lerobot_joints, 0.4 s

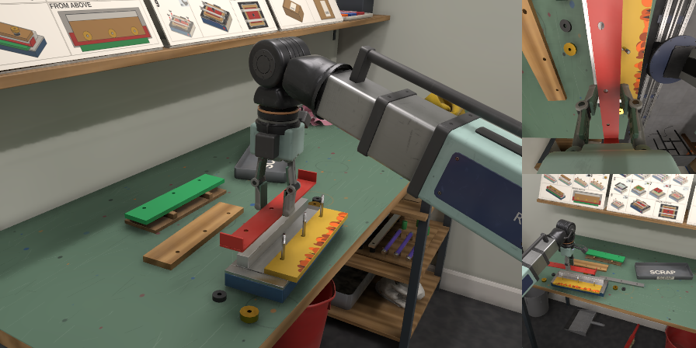R joints 12 106 64 64 -1 -106 -106, 602 -116 121, 0 -1 -100, -100 -8 0, 37. Torso joints 495. Base. Camera 235 565 469, 47 -81 -36, -86 -51 3
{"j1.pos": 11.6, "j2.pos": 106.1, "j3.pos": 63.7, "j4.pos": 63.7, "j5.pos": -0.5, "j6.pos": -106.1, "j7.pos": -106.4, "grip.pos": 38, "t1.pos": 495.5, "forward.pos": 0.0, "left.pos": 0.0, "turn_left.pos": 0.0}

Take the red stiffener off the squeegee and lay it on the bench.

{"j1.pos": 1.5, "j2.pos": 104.2, "j3.pos": 84.2, "j4.pos": 84.2, "j5.pos": -0.2, "j6.pos": -104.3, "j7.pos": -96.1, "grip.pos": 29, "t1.pos": 495.5, "forward.pos": 0.0, "left.pos": 0.1, "turn_left.pos": 0.0}
